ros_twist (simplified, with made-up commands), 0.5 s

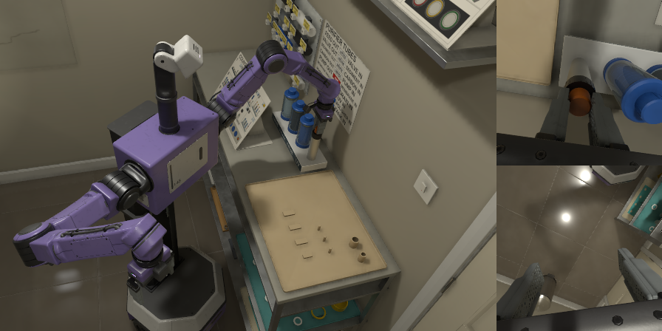R 379 -409 401, 0 0 -100, 0 100 0, 94. L 329 602 216, 0 0 -100, -79 61 0, 27. Base. Camera 817 -725 1366, -37 59 -72, 81 59 7

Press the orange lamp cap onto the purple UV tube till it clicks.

right_twist: {linear: {x: 0.000, y: 0.000, z: 0.000}, angular: {x: 0.00, y: 0.00, z: 0.00}}
right_gripper: {position: 0.094}
left_twist: {linear: {x: 0.000, y: 0.000, z: -0.011}, angular: {x: 0.00, y: 0.00, z: 0.00}}
left_gripper: {position: 0.000}
cmd_vel: {linear: {x: 0.000, y: 0.000}, angular: {z: 0.000}}
